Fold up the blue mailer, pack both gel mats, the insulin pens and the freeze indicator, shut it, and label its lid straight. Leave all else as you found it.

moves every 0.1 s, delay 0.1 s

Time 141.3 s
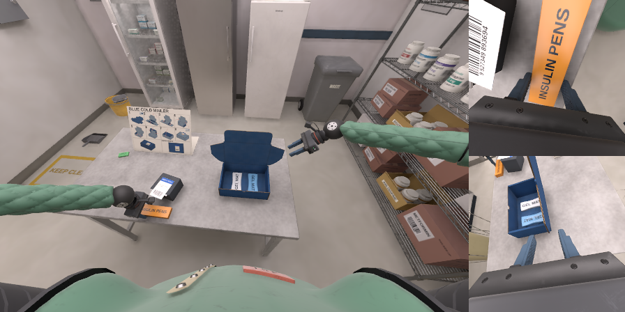C549 R570650389429570504509503600045e681565293 L386703331502599512487512402057e309562271 E500549

L501499499500500500497
L501499499
hold
L500498499
L500493499
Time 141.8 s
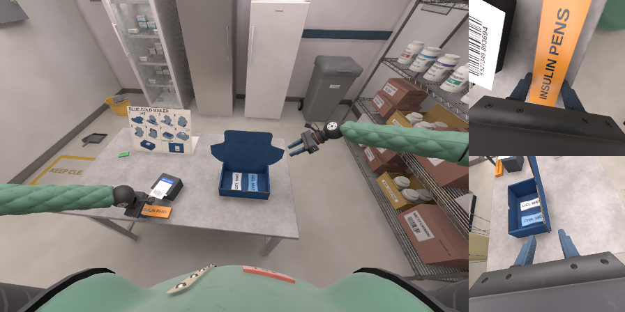C549 R570650389429570504509503600045e681565293 L386703331502599512487512402056e309562271 E500549

L500487499e498502492
L500477499e495502481
L500470498e494500476
L500478498e497499487
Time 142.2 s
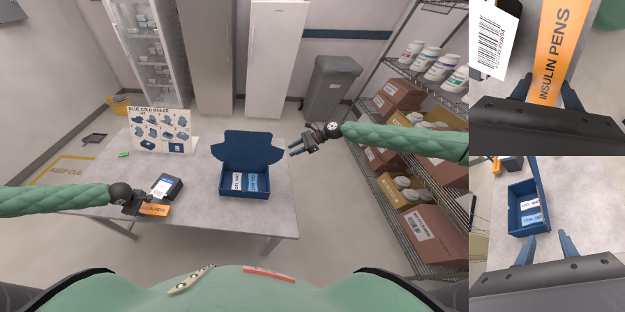C549 R570650389429570504509503600045e682565293 L386695330501599512487512402056e307562264 E500549

L500492499
hold
hold
hold
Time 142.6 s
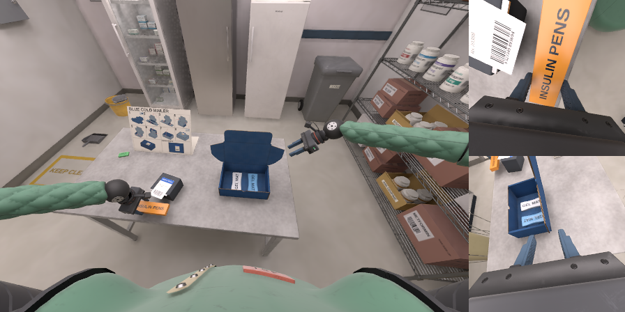C549 R570650390429570504509503600045e681565294 L386692331502599512487512402056e306562260 E500549

hold
L514474503e500500501
L527451507e501498503
L533445509499499500500
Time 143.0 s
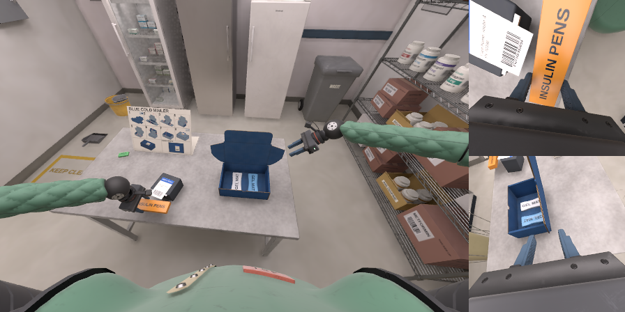C549 R570650389429571504509503600045e682565293 L390684332502599512487512402056e307562259 E500549

L536448511498499500500
L544454514498499500500
L551465517498499500500
L558479518498500500500e525500573
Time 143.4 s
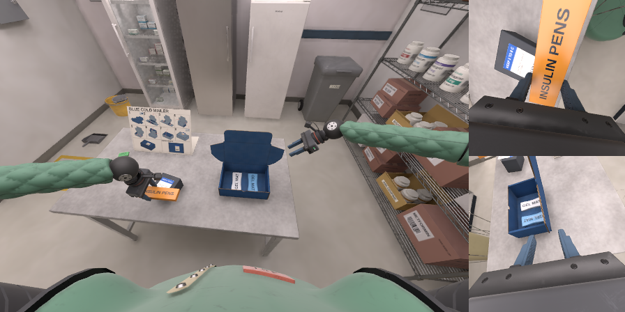C549 R570650390429570504509503600045e681565294 L407664338501600509489509401056e308560267 E500549

L561490518498500500500e532502579
L560496518498499500500e539505578
L562498518498499500500e544507576
L562498519498500500500e547508571
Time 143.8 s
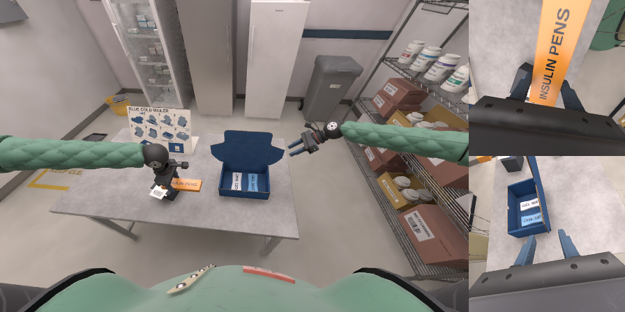C549 R570650389429570504509503600045e681564293 L433660346500600506490506401056e320560297 E500549

L560499518498500500500e550510564
L559502518499499500500e551509559
L561505519499499499500e554510555
L559508519498499499500
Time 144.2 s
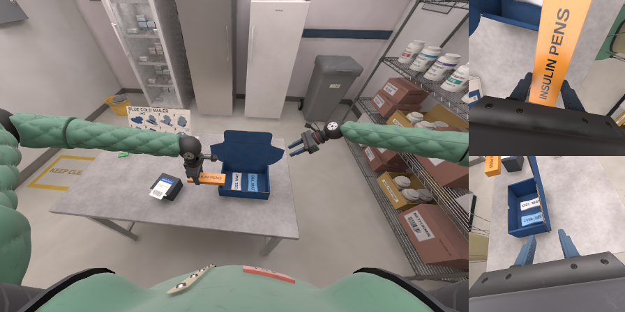C549 R570650389429570504509503600045e681564292 L460661355500600503490503401056e341564326 E500549

L558510518
L557513518499500500500e558517539
L556517517499500500500e559517535
L549528515e553524526
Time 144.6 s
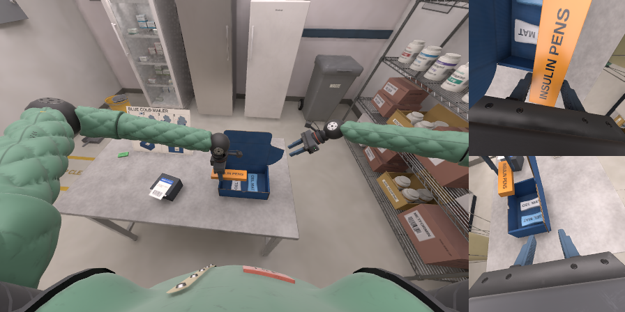C549 R570650388429570504509503600045e681564292 L486667363499600500491500400056e365570345 E500549

L539540512e547530518
L523552507
L510557503
L501544500
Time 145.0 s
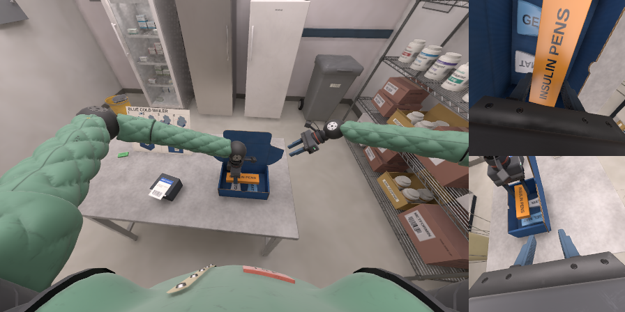C549 R569650388429570504509503600045e680564292 L501687368499600499491499400056e384581353 E500549

L498525499
L498513499
L498507499500500500512e506504501
hold
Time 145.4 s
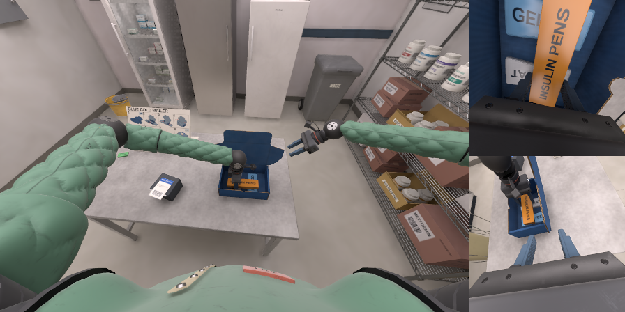C549 R569650388429570504509502600045e681564292 L502698368500600500491500400056e387590352 E500549

hold
hold
hold
hold
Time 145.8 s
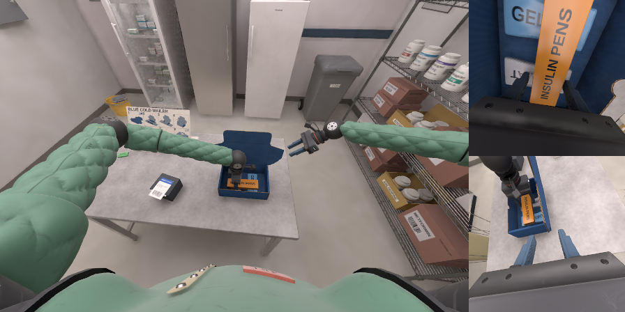C549 R569651388429570504509503600045e680564292 L501698369500600500491500400068e387590352 E500549

hold
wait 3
L499500499
L498500499
hold
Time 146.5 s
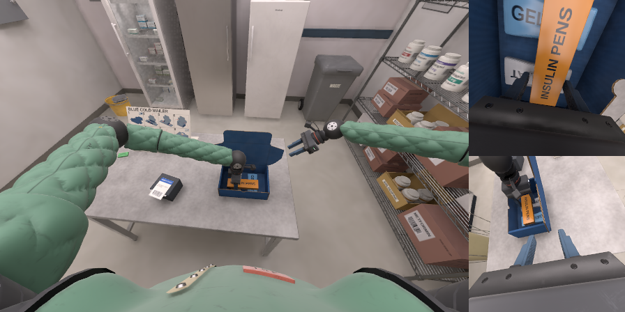C549 R569650388429570504509503600045e680564292 L501699369499600500491500400068e388590352 E500549

hold
hold
L498470499
L493443499e487470503
L478438500e474464498
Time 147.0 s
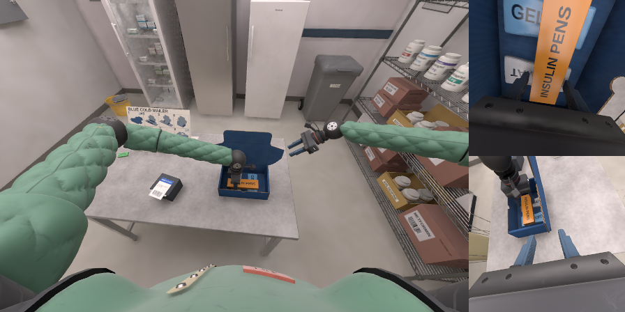C549 R569651388429570504509503600045e680564292 L501694368499600500491500400068e386588352 E500549

L462451499e462470489
L447471499500499500500e454479480
R498498499 L437487499500498500500e450485473
L432496500500497500500e449489468
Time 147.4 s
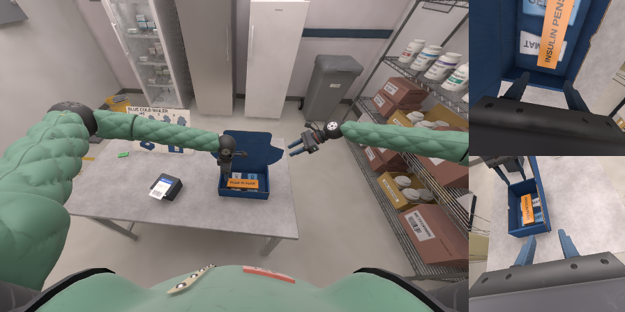C549 R569650388429570504509502600045e680564292 L486673368500600500492500400068e369574347 E500549

L433499500500497500500e452490466
L434499500500497500500
L435499500500497500500
L433499500500497500500e460491460
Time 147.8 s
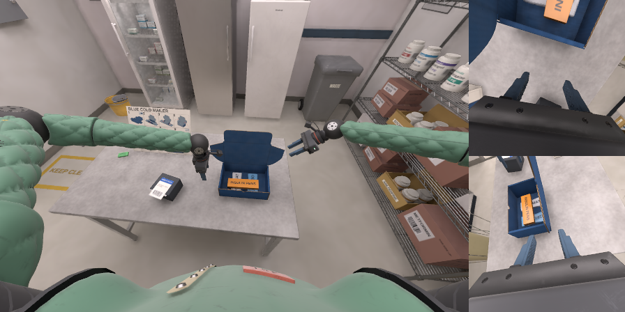C549 R570650388429570504509502600045e681564292 L457672369500600500496500400068e346569331 E500549

L433499501500497500500e466490462
L434499504500496501500
L435500507500496501500
L434499512500497500500
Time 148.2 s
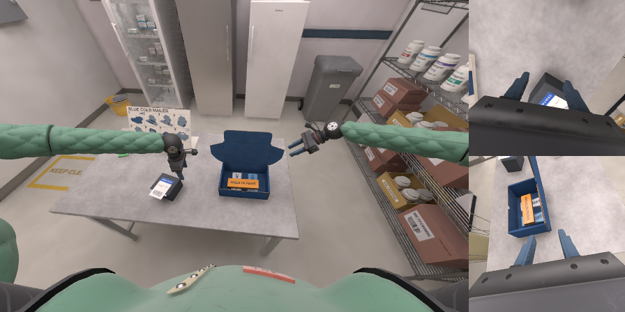C549 R570650389429570504509502600045e681564292 L432673370500600500500500400068e329565311 E500549

L436499514500497500500e483493473
L436499516500497500500e486492477
L436498517500497500500
L437499517500496501500
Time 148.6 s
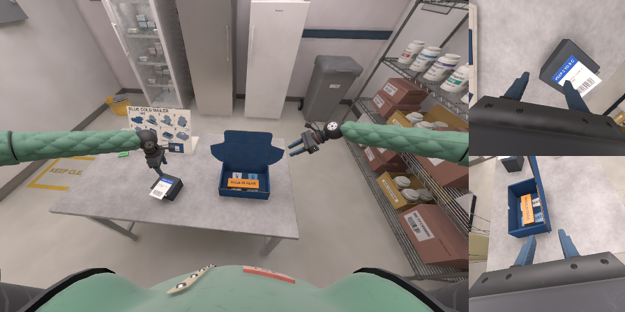C549 R570650389429570504509503600045e682564293 L400673376501600500506500400068e319561296 E500549

L437499518500496501500
L438500520500497500500e497497494
L440501522500497500500
L440503527501497501500
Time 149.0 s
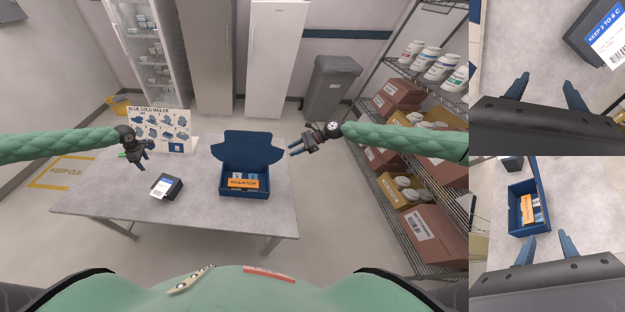C549 R570650389429570504509502600045e682564293 L375673383500600500511499401068e315560287 E500549

L443505529501497501497
L444506531500496501500e510505521
L445507532500496501500e513506526
L446506533501497500500e515509529
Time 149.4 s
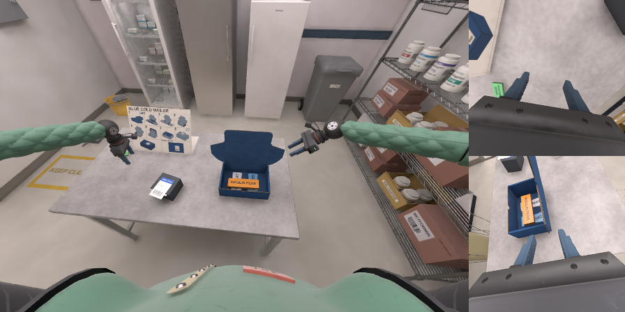C549 R570650389429571504509503600045e682564293 L345676398500600499517499401067e316561289 E500549

L445506533501497500497
L446506532501497501500
L446507532500497501500
L448507532500497501500
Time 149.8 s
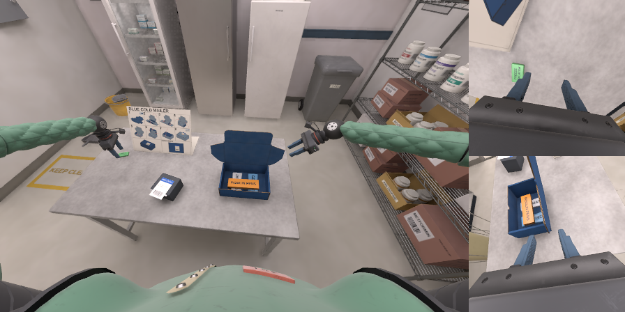C549 R570651389429571504509503600045e682564293 L321679412501600500521500402062e321566298 E500549

L453506530501497501500e535526546
L469505519e530521537
L488505508
L500503500
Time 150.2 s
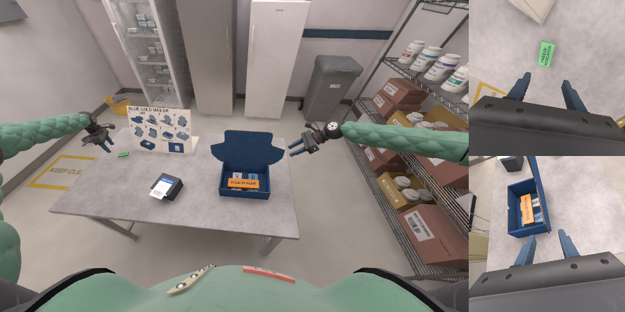C549 R570650388429571504509503600045e682564292 L300683424501600500525499403062e332574312 E500549

hold
hold
hold
hold
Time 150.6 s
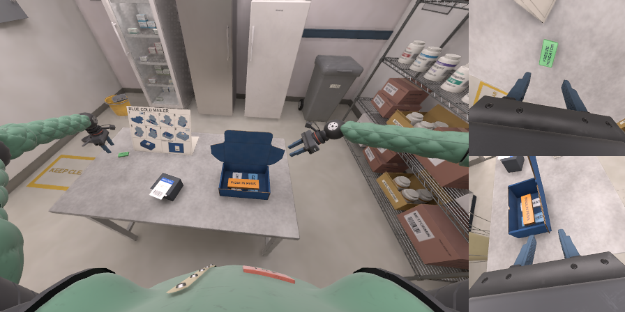C549 R570650388429570505509502600045e682564292 L300684424500600500525500403062e332575313 E500549

hold
hold
L503497498
hold
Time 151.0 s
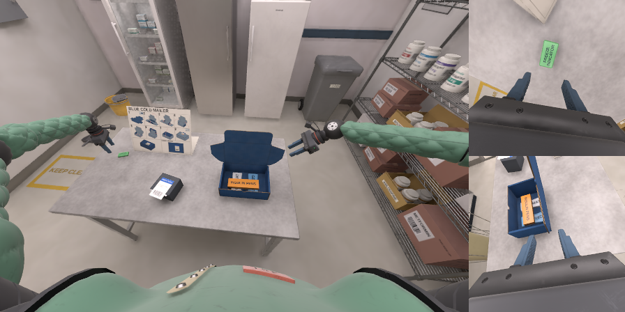C549 R570650388429570504509503600045e682564292 L300685424500600500525500403062e332575313 E500549

hold
L501497499500499500500
hold
L503500500
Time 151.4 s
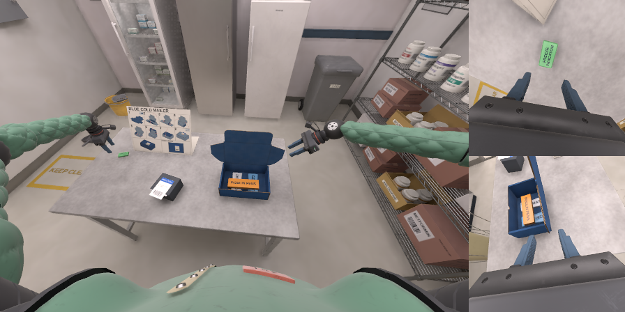C549 R570650388429570504509502600045e682564292 L300684424500600500525500403062e332575313 E500549

L513511503
L521524506
L519533505
L514535503
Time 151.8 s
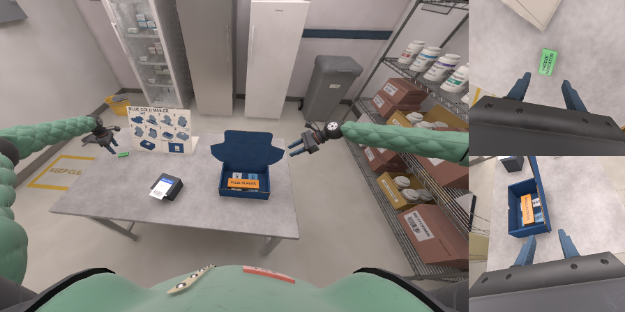C549 R570650389429571504509502600045e682564292 L305690426500600500526500403062e335578315 E500549

L507526500e525525519
L502514498e520517516
L500504498
hold
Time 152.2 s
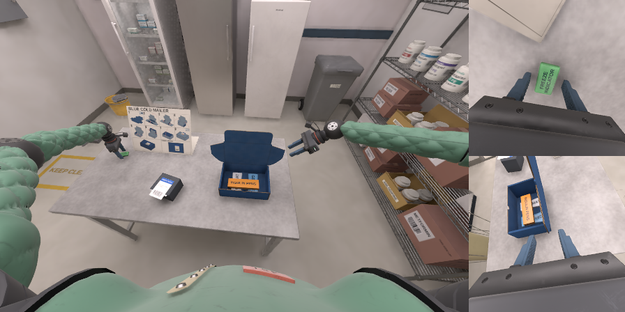C549 R570650388429570504509503600045e682564292 L308703427500600500526500403062e341586319 E500549

L501497498
L501498498500500501497
hold
L501498499500500500500
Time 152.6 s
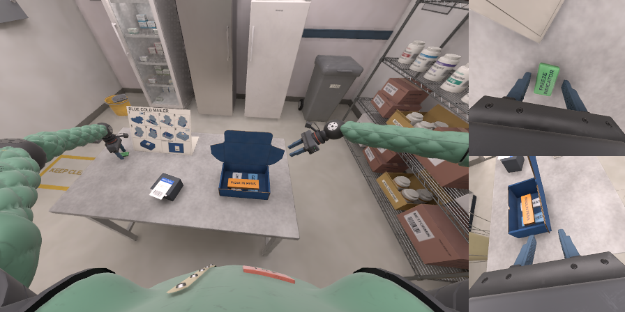C549 R570650388429570504509502600045e682564292 L308703427500600500526500403062e341586320 E500549

L501497499500500500497
hold
L501497498500500500497
hold
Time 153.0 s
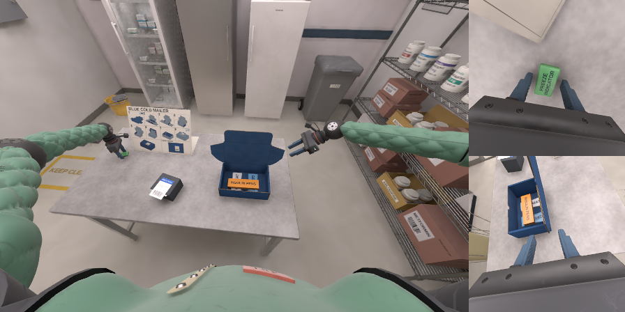C549 R570650388429570504509503600045e682564292 L308703427500600500526500403056e341586320 E500549

L501497498500500500497
hold
L500498499500500500497
hold
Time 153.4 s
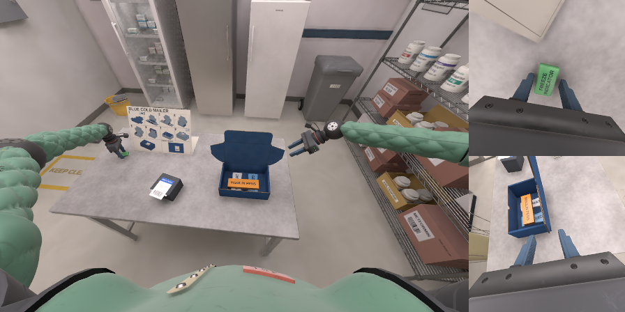C549 R570650388429570504509502600045e682564292 L308703427500600500526500403050e341586320 E500549

L501497498500500500497
hold
L501497498501500500497
hold
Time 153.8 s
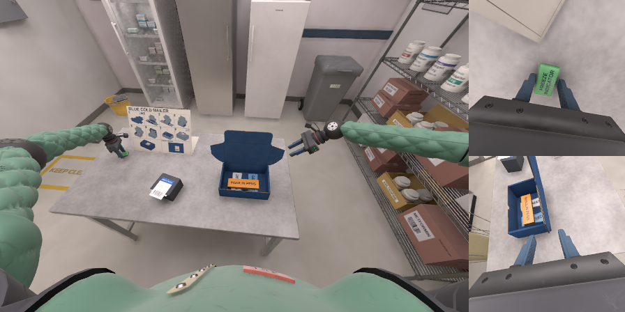C549 R570650388429570504509503600045e682564292 L308703427500600500526500403044e341587320 E500549

L501498498500500501497
L501498499
L501497499500500500497
hold
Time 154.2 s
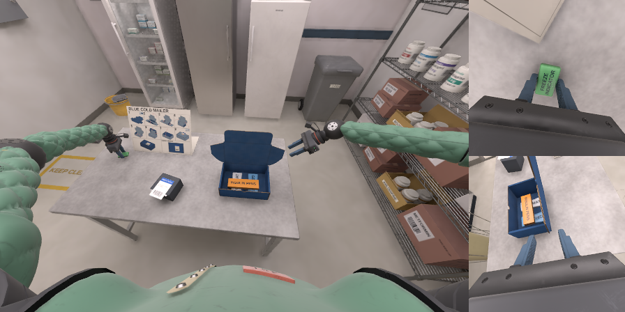C549 R570650388429570504509502600045e682564292 L308703427500600500526500403038e341586320 E500549

hold
hold
L501492499
L501485499
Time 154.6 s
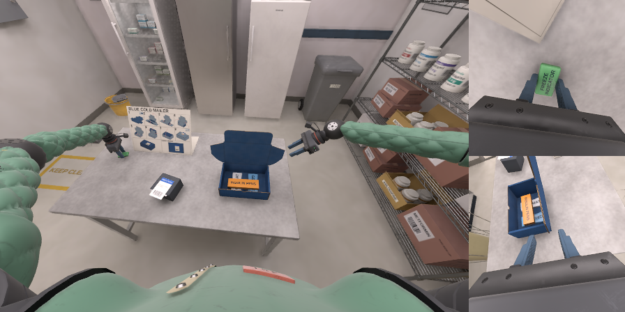C549 R570650388429570504509503600045e682564292 L308703427500600500526500403037e341586319 E500549

L501475498
L501469498
L500478499
L501491499
